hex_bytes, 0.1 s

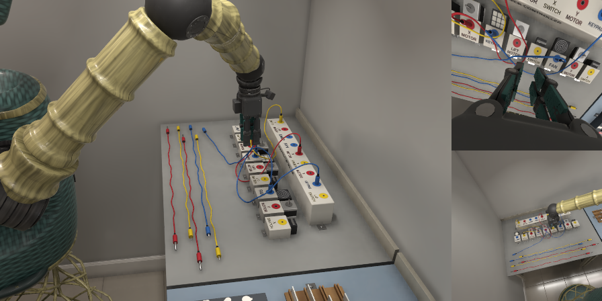R 79 627 1149, 4 100 1, 21 0 -98, 24. Base. Camera 810, 0 51 86, 100 -1 0

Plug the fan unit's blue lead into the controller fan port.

7CE73F7DC7FD742911C9B800800800
